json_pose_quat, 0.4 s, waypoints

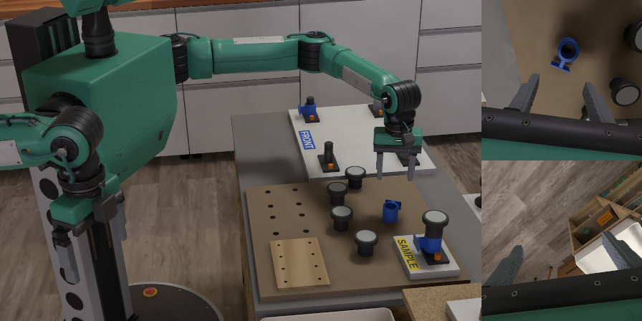R 424 -512 331, 0 0 -100, 0 100 0, 110. L 705 250 126, -1 0 -100, -95 -30 0, 62. Base. Camera 1037 -1128 942, -42 77 -48, 89 46 -5
{"right": {"position": [0.424, -0.512, 0.331], "rotation": [0.001, 0.000, -1.000, -0.001], "gripper": 0.110}, "left": {"position": [0.705, 0.250, 0.126], "rotation": [0.001, 0.808, -0.590, -0.002], "gripper": 0.062}, "base": [0.000, 0.000, 0.000]}

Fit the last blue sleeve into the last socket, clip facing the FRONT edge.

{"right": {"rotation": [0.000, 0.000, -1.000, -0.001]}, "left": {"position": [0.709, 0.218, 0.092], "rotation": [0.003, 0.740, -0.673, 0.001]}}
